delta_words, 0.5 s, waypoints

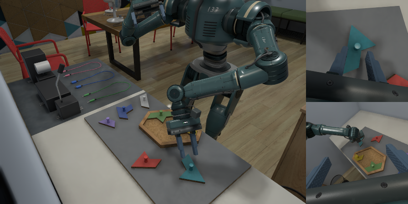R -18 244 946, 18 41 -89, -97 20 -10, 110. L 115 578 520, 17 78 -60, -96 0 -28, 36. Base. Camera 653, -1 57 82, 100 2 0

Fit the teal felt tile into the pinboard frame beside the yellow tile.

R right 0 L right 7 down 36 near 27 tipaway 0 B500500500
